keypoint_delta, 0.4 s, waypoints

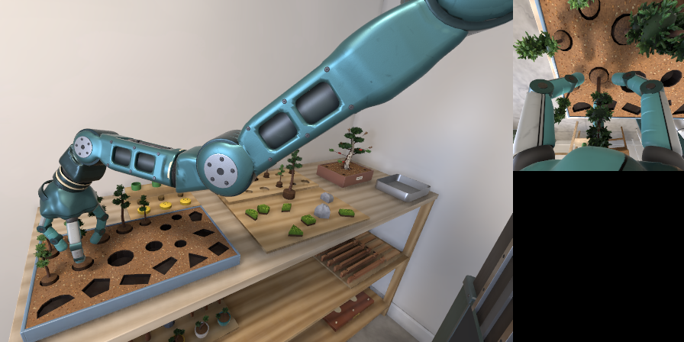R -350 392 439, -1 100 0, 100 1 7, 51, tips 0 -34 153, 28 16 153, -31 18 153. Base. Camera 477, 4 37 93, 99 -10 0

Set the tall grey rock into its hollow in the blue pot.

R508377506497500501507499500t500497500i503502500m499500500 B500500500
